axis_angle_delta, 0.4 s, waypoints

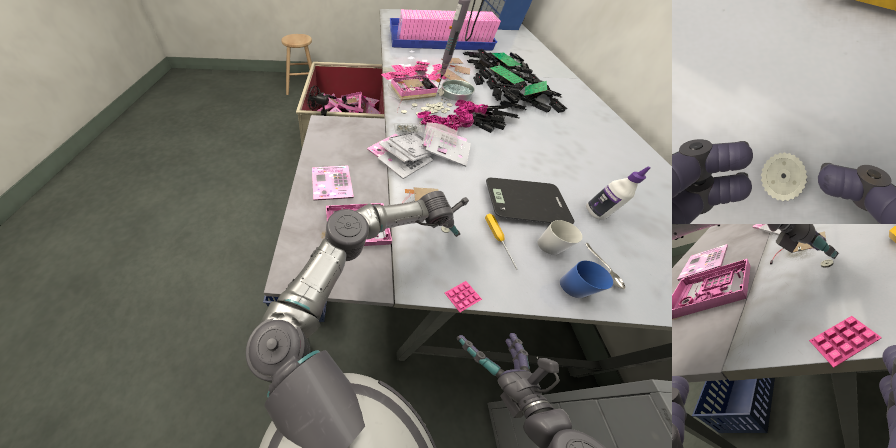R 305 -26 126, 50 77 -39, 78 -60 -19, 83, tips 0 -50 96, 8 49 97, -8 49 97. L 562 193 28, 64 -10 -76, -30 -95 -12, 26, tips 0 19 83, 8 -18 84, -8 -18 84. Camera 28 57 610, 39 47 -79, 77 -64 0

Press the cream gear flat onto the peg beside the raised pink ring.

right position: 0.0 0.0 0.0
left position: 0.0 0.2 -0.5; rotation: 0.75 0.28 -0.60 0.8; gripper: 2.8; thumb: 0.0 0.1 0.1; index: 0.0 -0.2 0.1; middle: 0.0 -0.2 0.1
